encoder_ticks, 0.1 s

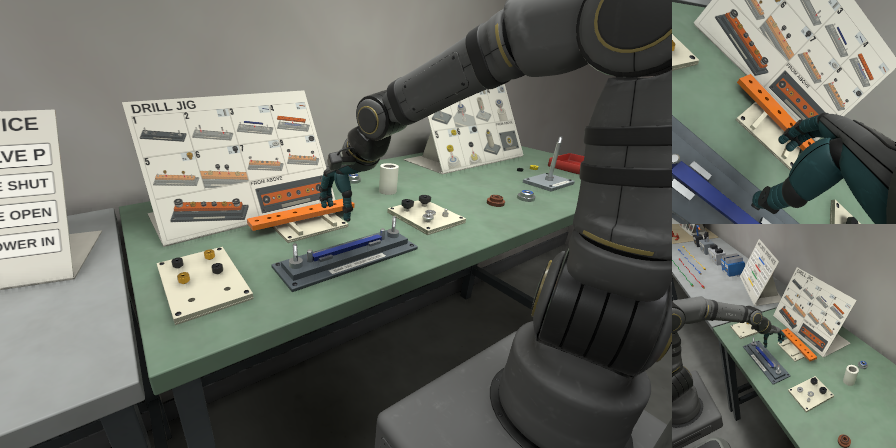R joints 69 1 75 117 -10 26 16, 491 45 91, 0 2 -100, 100 -3 0, 61, tips 12 3 105, 20 76 106, 6 76 105. Torso joints 431. Base. Camera -49 383 369, 76 -48 -44, -53 -85 0
2833,2060,2899,3384,1934,2343,2224,61,12,3,105,20,76,106,6,76,105,431,0,0,2048

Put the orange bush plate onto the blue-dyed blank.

2661,2199,2783,3304,1665,2386,2427,64,12,1,105,20,78,106,6,78,105,431,0,0,2048
